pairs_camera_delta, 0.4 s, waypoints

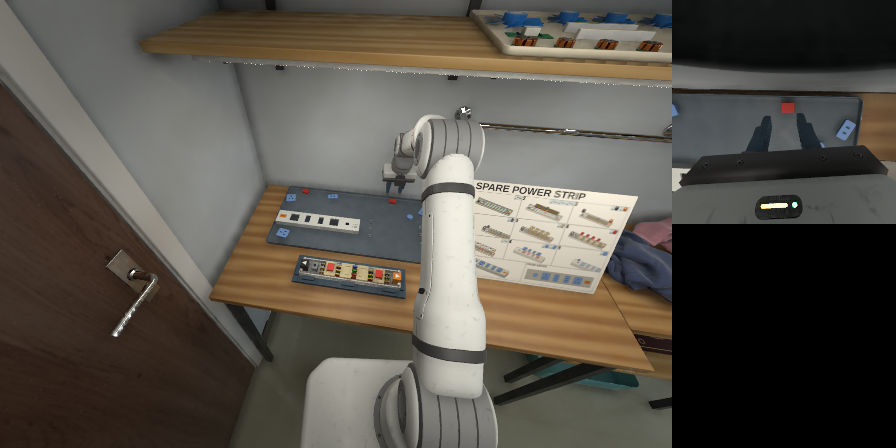R 222 -132 989, 1 48 88, 100 5 -4, 36. Base. Camera 726, 0 -67 -74

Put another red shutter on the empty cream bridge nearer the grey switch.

position x=+8 y=+7 z=+23 rotation rx=+0.5 ry=+2.1 rz=+1.6 grip=-1
